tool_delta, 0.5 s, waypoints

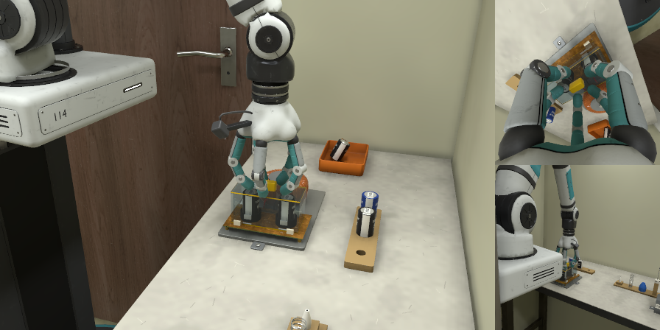R 37 381 773, 0 100 -1, 31 1 95, 41, tips 0 -31 146, 30 -10 146, 15 22 146, -16 23 146, -32 -10 146. Base. Camera 473, 0 41 91, 100 0 0

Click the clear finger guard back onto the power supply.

R500500456500500500522t500489501i512496501m509512501r492510501l488496501 B500500500
